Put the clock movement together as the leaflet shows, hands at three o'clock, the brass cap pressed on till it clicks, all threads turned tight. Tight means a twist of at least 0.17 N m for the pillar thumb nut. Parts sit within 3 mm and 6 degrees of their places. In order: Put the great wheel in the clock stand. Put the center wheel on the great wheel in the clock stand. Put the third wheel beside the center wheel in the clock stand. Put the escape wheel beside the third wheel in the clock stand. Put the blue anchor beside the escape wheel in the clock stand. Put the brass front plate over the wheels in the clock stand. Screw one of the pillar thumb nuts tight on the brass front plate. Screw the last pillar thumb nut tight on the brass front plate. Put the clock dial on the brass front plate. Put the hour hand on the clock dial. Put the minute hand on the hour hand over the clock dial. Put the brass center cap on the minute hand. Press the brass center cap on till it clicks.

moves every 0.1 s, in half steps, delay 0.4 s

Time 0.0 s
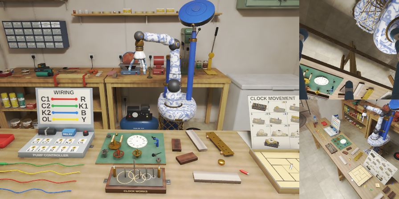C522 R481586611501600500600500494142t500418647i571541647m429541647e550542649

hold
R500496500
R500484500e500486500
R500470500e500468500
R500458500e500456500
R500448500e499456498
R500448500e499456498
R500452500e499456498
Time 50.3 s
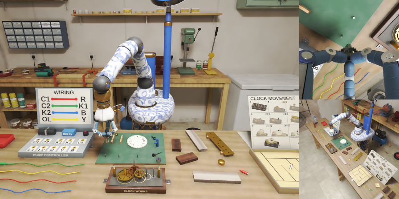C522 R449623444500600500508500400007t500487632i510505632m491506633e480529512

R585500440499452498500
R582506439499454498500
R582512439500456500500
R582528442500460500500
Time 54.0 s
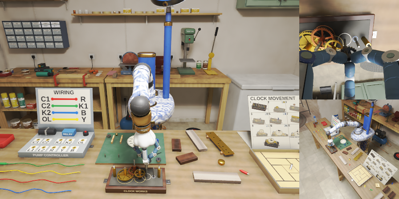C522 R497633410510599504583494445008t500488631i511505632m491507632e490559488

Ri497499501m505496497
hold
hold
R497508500
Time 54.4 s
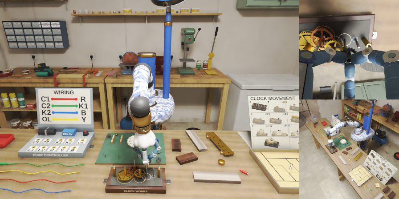C522 R497634410510599504583494445008t500487632i510506630m490507632e490559488

R497500500
R500498500
R500500500
hold
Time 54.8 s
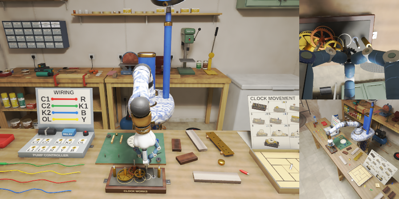C522 R497634410510599505583494445008t500487632i511506630m490507632e490560488

Rt500503498i497499500m505496496
R500502500502500499500
R498502497508500491500
R494504495515500483500
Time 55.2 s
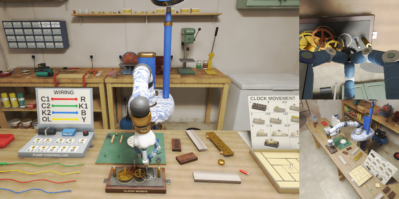C522 R496633410510599505583495445008t500488632i510506631m490506632e490560488

R492506496512500486500
hold
R501510504
R500512500
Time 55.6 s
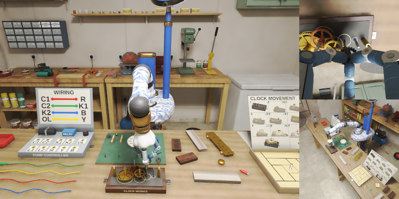C522 R497633410512599507583494445008t500488632i510506632m490506632e489562486

R499516498
R500518500
hold
hold
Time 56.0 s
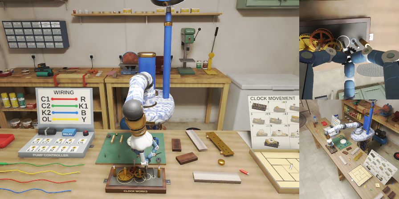C522 R496633410518598512583491444008t500488632i511506632m491506632e487571484

hold
R500506500
R501500502
R501498502
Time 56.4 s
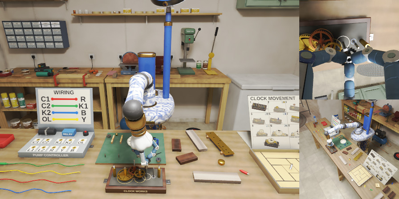C522 R496634410518598512583491444008t500487632i511506631m490506631e487571484

hold
hold
Rm505497498
Ri496499498m506497497
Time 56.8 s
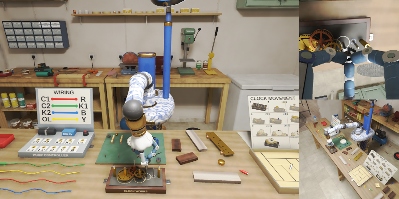C522 R496633410518598512583491444008t500488632i511506632m490506632e487570484

R500502497503500498500
R500502497506500495500
R500502500506500495500i495498497e503574488
Re502536496
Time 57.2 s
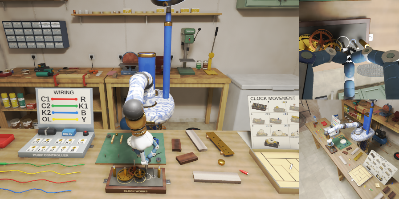C522 R496633410518598512583491444007t500488632i511506633m491506632e487570484

Rt500502499i496499498m504498497
Rm503498498
hold
Rt500501499
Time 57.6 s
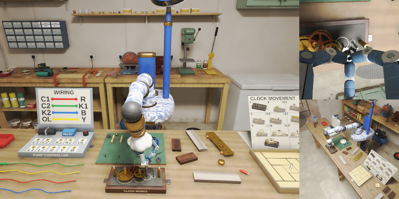C522 R496633410521597515582491444007t500488632i511506633m491506632e488582481

R500498503
R500500503e500504497
hold
hold
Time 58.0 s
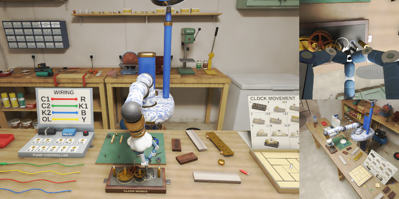C522 R496634410521597515582491444007t500488632i511506633m491506632e488582481

R500498500500500500500
hold
hold
R498498501t500501500i496498497m503499498
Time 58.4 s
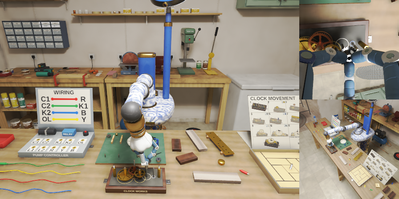C522 R496634411521597516582491444007t500488632i510506633m491506632e488582482

R500498503502500499500
R500500503
Rm503500498
Rt500502499
Ri496497497m503500499
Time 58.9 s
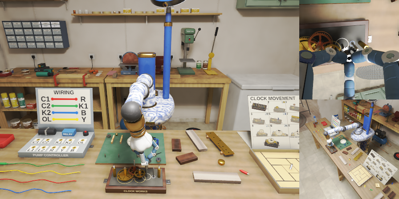C522 R496634411521597516582491444007t500488632i510506633m491506632e488582482

hold
hold
hold
hold
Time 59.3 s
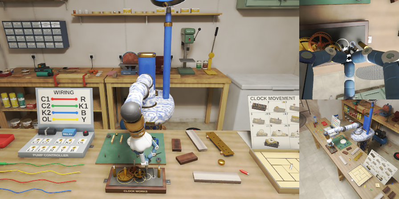C522 R496634411521596516582491444007t500488632i510506633m491506632e488583481

hold
R502502499500500503500e501466507
R500504500496500505500e501430512
R500504500492500509500i495497496e502420516
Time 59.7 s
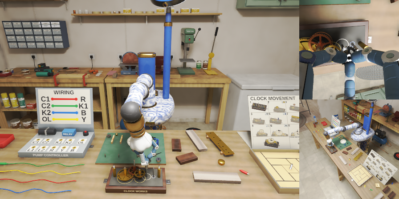C522 R496634411521596516582491444007t500488632i511506633m492506632e488583481

R500506500491500512500i495497495
R502506499490498513500t500502499i494497495m503498498
R499508498488498514500
R499508498488500514500
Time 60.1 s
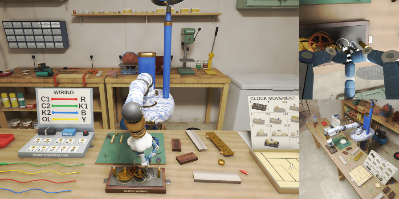C522 R496634411520597516583492444007t500488632i511506633m492506632e488576482

R502508499488500514500
R502508499490500513500t500503498
R498506501492500509500
R500506500495500506500i496498497
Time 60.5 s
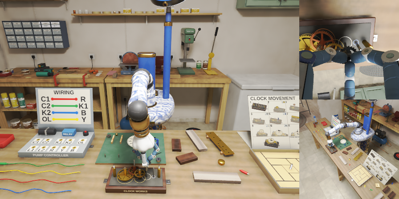C522 R496636411511599509584496445007t500488632i510506633m491506633e490564486

R500504500t500502499i497498498m503499498
R500504500
R499500498498500501500
hold
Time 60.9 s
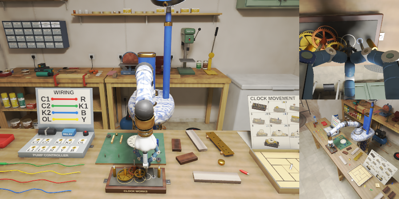C522 R496638410502600501584499445007t500487633i510505632m491506633e493557489

hold
R501508502
R501518502
R501526502
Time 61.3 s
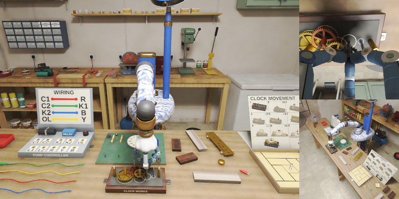C522 R496639410500600501584500445007t500487633i510505632m491507633e494557489

R501528502
R500520500
R500512500t500502498i498499499m503497498
hold
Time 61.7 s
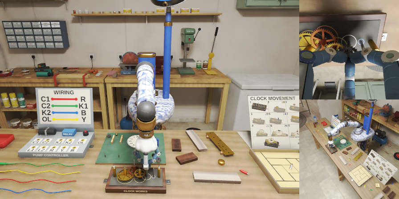C522 R496641410500600500584500445007t500487633i510505632m491507633e494557489

hold
hold
Rt500501500i499500500m502499499
Rt500501500i499500500m500501500
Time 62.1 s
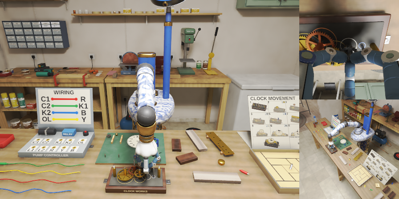C522 R496645410500600500584500445007t500488633i510505632m491507633e494559488

Rt500499500i501501500m499501500
Rt500498500i502501500m498501500
Rt500497500i503501500m497501500
Rt500495500i505503500m494502500
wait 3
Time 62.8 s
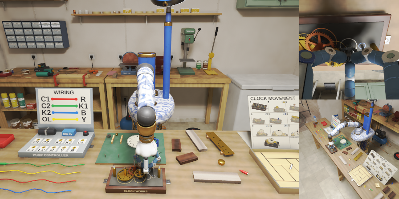C522 R496645410500600500584500445010t500486633i511506632m490507633e494559488

hold
hold
hold
R500484500
R500466500
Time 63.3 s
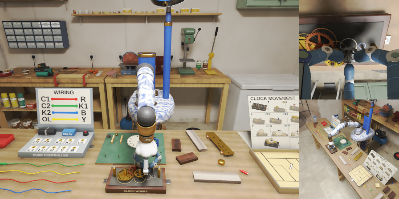C522 R496645410500600500584500445020t500482632i515509632m485509633e494559488

R498444501
R500430503
R501438502
R500454500
R500478500
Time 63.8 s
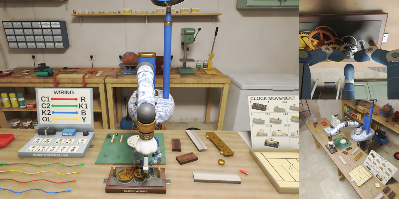C522 R496641410500600500584500445020t500482633i515509632m484509633e494558489

hold
hold
hold
Rt500498503i503501503m498501502
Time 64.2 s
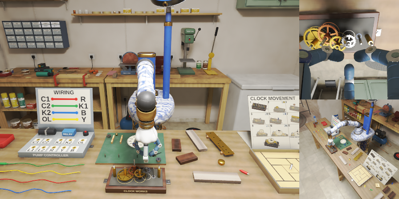C522 R496629410500600500584500445020t500482632i515509632m484509633e494554491

Rt500484511i514508511m486508510
Rt500464516i534520517m466519516
Rt500449512i548528512m452527512
Rt500456504i543525503m458524503
Rt500470497i526515497m474515497
Rt500486497
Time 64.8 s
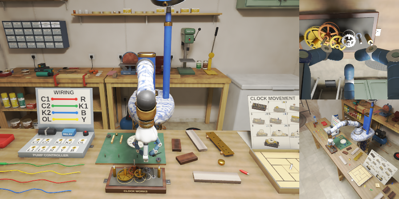C522 R496629410500600500584500445037t500473640i523513639m477513639e494554491

hold
hold
R498494501t500511500i496497500m505497500
R501488504500498500500t500514500i491494500m510494500
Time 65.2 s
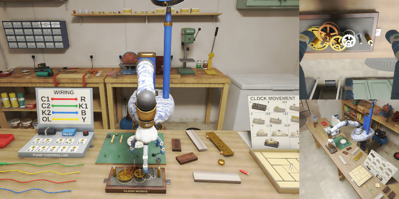C522 R496629410500600500584500445142t500421647i569540647m431540647e494554491

R503480513i490494500m510494500
R506478524500496500500t500507500i491495500m510495500
R508478537500496500500t500505500i491495500m510495500
R511480547500494500500t500505500i491495500m510494500
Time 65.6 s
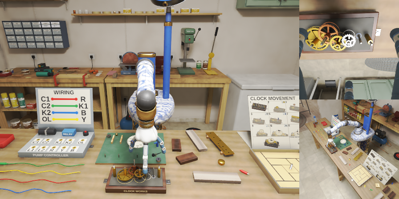C522 R496629410500600500584500445142t500420647i570540647m430540647e494554491

R512484559500492500500t500505500i491495500m509494500
R515488565502492499500t500506500i491495500m510494500
R514490567502490499500t500507500i491495500m510494500
R516494566503490500500t500508500i491495500m510494500
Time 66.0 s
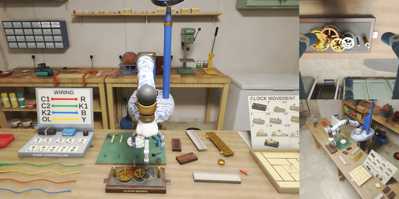C522 R497625415500600500585500447116t500434647i558533647m444533647e494547495

R514496567501488502500t500508500i490495500m510494500
R514498567500488500500t500508500i490494500m510494500
R514498567502488499500t500508500i490494500m511494500
R514500567503488500500t500509500i489494500m511494500
